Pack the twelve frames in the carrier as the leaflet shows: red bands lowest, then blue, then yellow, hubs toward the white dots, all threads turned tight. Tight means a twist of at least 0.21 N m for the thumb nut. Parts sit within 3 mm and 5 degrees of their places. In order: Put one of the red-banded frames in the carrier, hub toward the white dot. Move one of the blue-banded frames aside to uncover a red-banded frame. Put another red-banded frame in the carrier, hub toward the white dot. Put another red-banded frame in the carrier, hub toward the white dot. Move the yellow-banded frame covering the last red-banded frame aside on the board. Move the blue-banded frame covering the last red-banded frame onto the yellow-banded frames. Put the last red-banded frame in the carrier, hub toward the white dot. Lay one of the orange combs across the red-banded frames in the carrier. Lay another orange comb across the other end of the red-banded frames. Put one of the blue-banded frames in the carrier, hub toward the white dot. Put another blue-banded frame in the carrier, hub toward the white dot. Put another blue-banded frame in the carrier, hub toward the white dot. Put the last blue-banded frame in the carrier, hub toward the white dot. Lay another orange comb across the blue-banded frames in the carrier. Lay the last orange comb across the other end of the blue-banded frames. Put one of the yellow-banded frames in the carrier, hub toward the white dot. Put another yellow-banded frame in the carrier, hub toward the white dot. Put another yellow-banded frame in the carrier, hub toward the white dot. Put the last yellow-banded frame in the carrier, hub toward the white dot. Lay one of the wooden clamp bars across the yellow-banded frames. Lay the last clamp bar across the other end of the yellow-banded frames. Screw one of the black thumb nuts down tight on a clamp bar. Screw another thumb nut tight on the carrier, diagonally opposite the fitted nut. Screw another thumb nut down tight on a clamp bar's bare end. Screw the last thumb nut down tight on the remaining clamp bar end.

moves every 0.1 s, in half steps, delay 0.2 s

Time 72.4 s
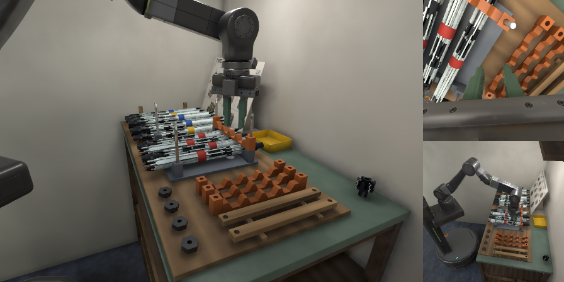C522 R513555390500600500577500436028e430454385

R483570444500556500500
R490556470500530500500
R495536489500512500500
R497522497
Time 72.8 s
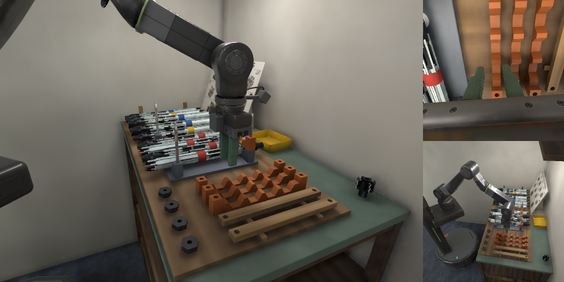C522 R510571377500600500543500410028e434458379

hold
hold
R498498501
hold
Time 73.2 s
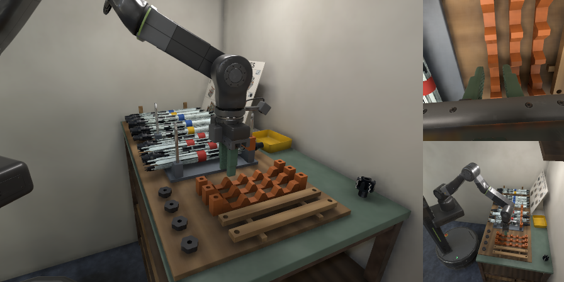C522 R509574376500600500541500409028e435459379

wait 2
R498508499
R498520501
R498528501
R498532501
R498530499
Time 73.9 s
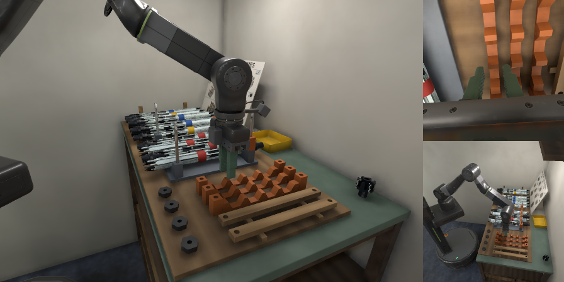C522 R509577377500600500541500409028e436462380

R498524499
R498512499
R498504501
hold
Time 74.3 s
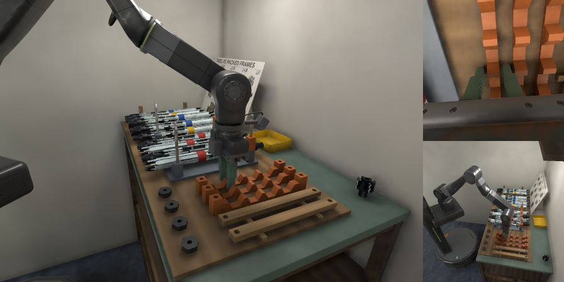C522 R509583376500600500541500409028e438465380

R498500501498500501472
hold
hold
hold
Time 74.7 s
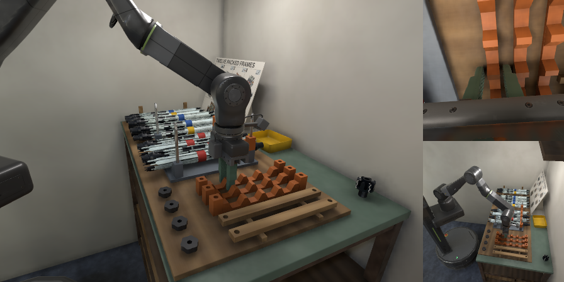C522 R509584377500600499541500409028e438465380

hold
hold
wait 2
R498480499
R498460499
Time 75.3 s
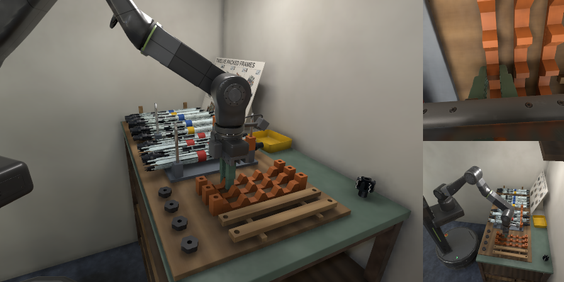C522 R509584377500600499541500409017e438465380

R499430498
R500406500
R498390501
R496386501
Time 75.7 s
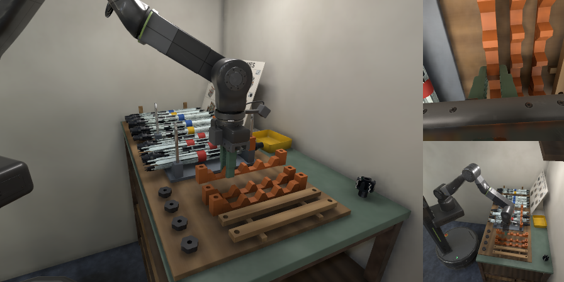C522 R510570376500600499541500409017e434458379

R489384505502490499500
R476386512500474500500
R453404527500450500500
R433426538500426500500
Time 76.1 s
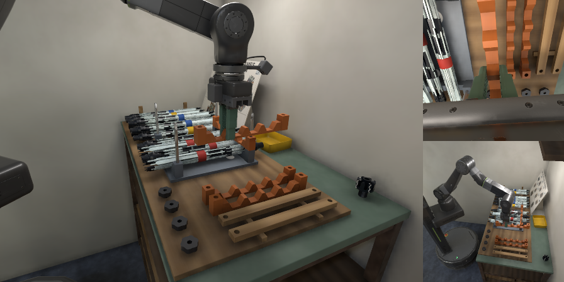C522 R507545378500600500550500413017e423446378

R421454546500410500500
R412480552500400500500
R408494553500396500500
R410498552500398500500
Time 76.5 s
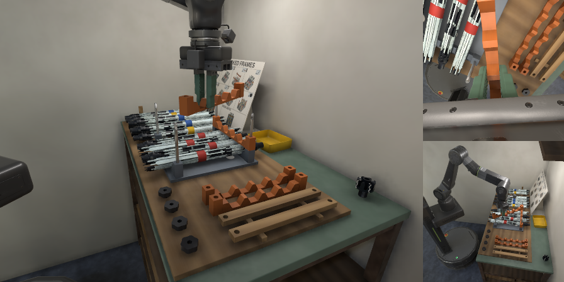C522 R491535388501600500592499461017e408434381

R419502546500408500500
R433508538500424500500
R455520526500448500500
R475532515500472500500
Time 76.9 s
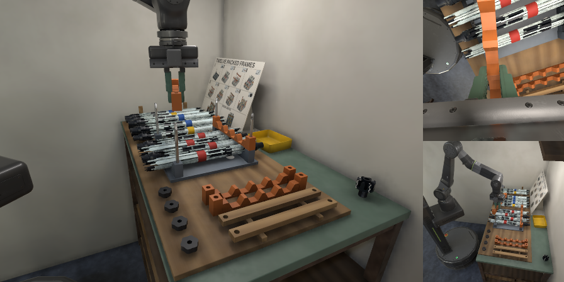C522 R474535398501600500596499529017e396427384

R489532505501488502500
R496524501
R498510499
hold
